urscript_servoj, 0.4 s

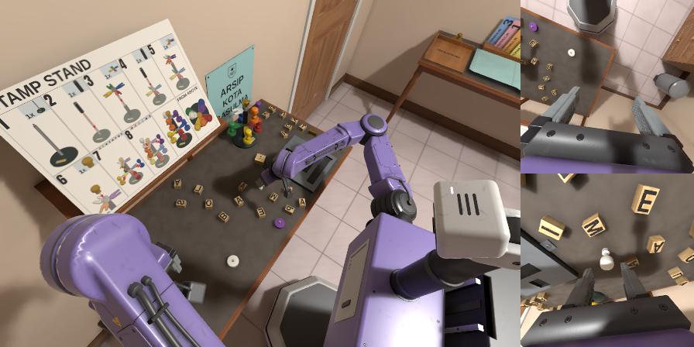R joints 111 67 72 125 -76 -101 116, 488 -276 845, 37 -18 -91, 44 90 0, 49. L joints 156 21 40 57 25 -147 78, 492 252 1197, 0 0 -100, 0 100 0, 94. Torso joints 597. Base. Camera 329 271 1673, 18 -55 -81, -91 -41 8
servoj([1.9366, 1.1666, 1.2510, 2.1841, -1.3210, -1.7584, 2.0321]) # right
rq_move(123) # right
servoj([2.7263, 0.3734, 0.6902, 1.0014, 0.4431, -2.5605, 1.3645]) # left
rq_move(0) # left
set_torso([0.597])
set_base([0.000, 0.000, 0.0000])

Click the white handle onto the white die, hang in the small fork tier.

servoj([1.9135, 1.1612, 1.2429, 2.1620, -1.3547, -1.7254, 2.0104]) # right
servoj([2.7253, 0.3729, 0.6900, 0.9999, 0.4437, -2.5611, 1.3644]) # left
set_base([0.000, 0.000, -0.0002])
